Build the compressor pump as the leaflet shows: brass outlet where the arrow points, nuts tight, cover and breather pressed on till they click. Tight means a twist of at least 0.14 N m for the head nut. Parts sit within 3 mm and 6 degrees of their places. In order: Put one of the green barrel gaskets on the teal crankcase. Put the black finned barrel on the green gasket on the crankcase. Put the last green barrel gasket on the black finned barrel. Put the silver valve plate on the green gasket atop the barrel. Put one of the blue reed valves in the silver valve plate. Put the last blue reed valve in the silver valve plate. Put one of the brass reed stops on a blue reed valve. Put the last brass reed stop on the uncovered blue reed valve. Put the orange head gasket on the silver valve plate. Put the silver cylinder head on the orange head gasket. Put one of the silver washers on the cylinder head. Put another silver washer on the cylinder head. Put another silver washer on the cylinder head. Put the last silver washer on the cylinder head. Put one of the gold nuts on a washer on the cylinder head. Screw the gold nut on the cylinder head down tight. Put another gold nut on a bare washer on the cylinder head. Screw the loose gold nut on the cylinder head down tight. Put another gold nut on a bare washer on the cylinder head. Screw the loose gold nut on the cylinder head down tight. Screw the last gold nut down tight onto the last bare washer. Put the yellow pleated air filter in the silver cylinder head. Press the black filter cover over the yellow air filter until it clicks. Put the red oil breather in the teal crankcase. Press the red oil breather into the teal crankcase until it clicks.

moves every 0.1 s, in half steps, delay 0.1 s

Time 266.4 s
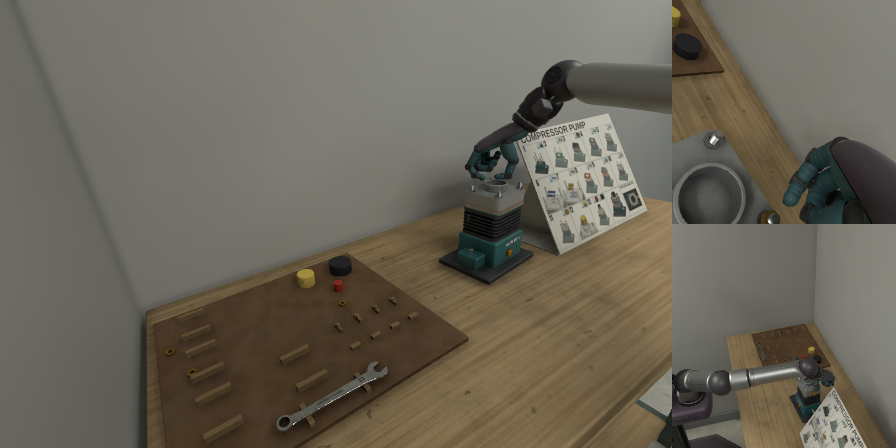C523 R584562434500600500415500552008t516531607i518563608m506543574r490540566l479539560e642518341

R480498465t503500500e513488485
R500498461t505501499e526488478
R521498467t505502499e534492476
R532498489
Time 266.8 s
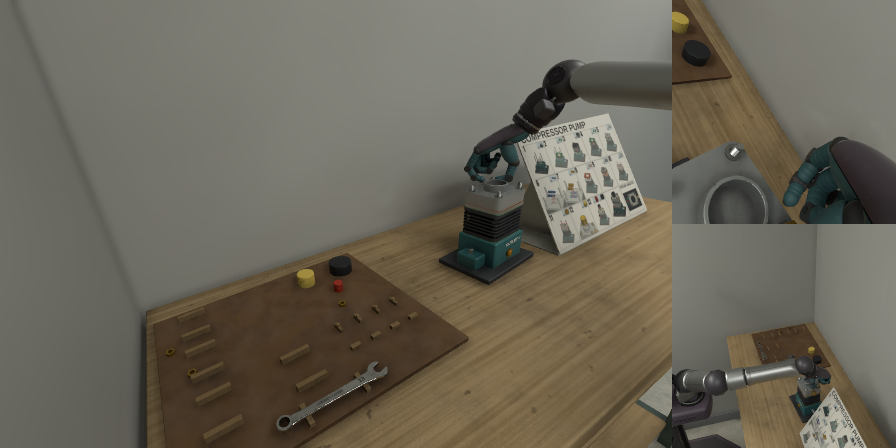C523 R583562429500600500415500552007t518531606i518563608m506543574r490540566l479539560e646515337

R527498510t499500500
R519500522
R519500529
R499500531
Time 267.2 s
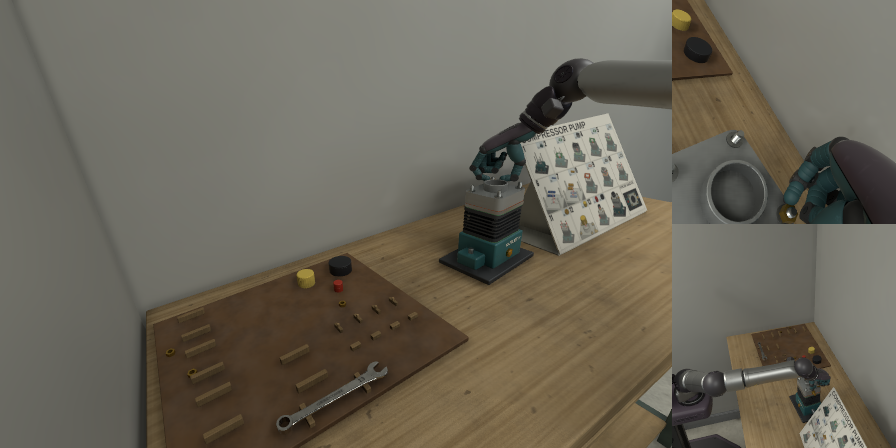C523 R586561430500600500414500552008t518531606i517565608m506543574r490540566l479539560e647516338

R475500526
R464498506
R472498486
R477496472
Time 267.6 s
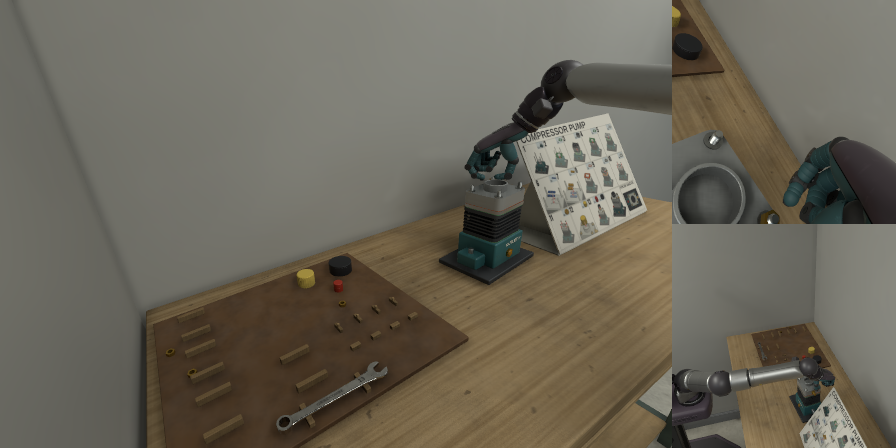C523 R584562434500600500415500552008t516530607i518563608m506543574r490540566l479539560e643518341

R480498465t503501499
R502498463
R521498467t504502498
R532498489t502502499
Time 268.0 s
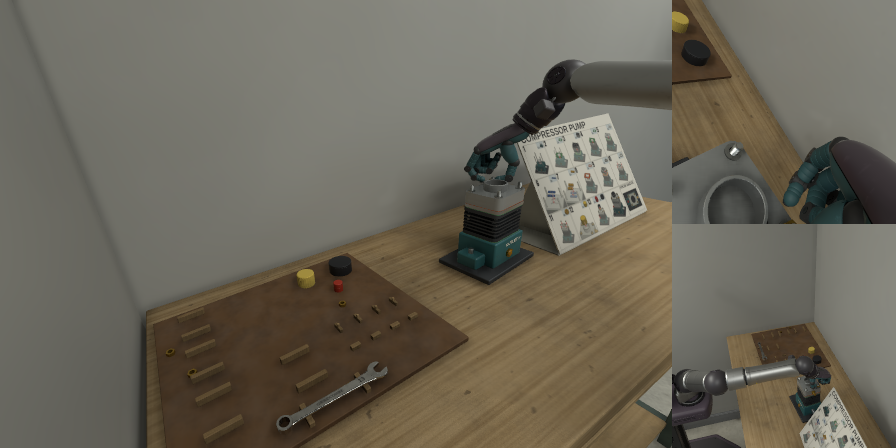C523 R583562429500600500415500552008t518530606i518563608m506543574r490540566l479539560e645516338

R527498510t500501500
R519500522t499500500
R519500529
R499500531
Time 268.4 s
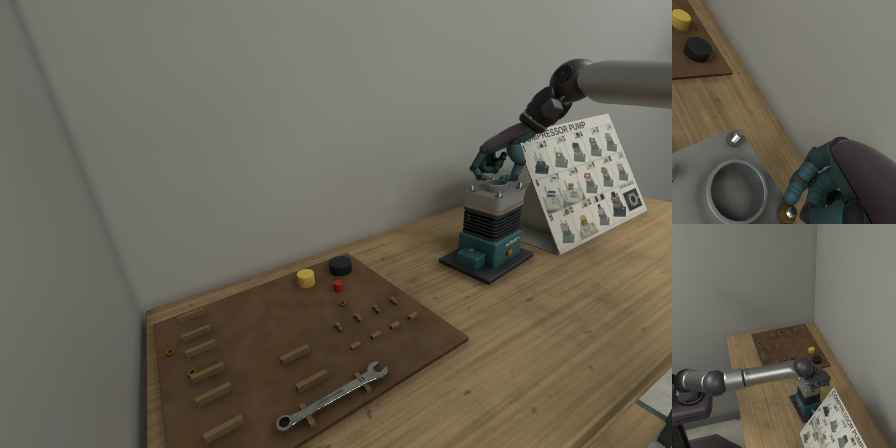C523 R586562431500600500414500552008t518531606i517565608m506543574r490540566l479539560e646516337

R473498524
R464498506
R472498486e498498498
R477498472
